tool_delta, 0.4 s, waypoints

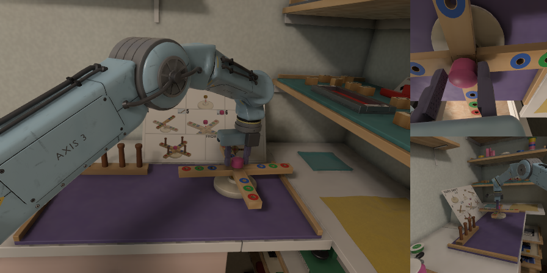R 123 326 650, -1 100 1, 96 0 28, 42. Camera 418, 2 38 93, 100 -5 0

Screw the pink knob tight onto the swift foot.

R514493500500500399500
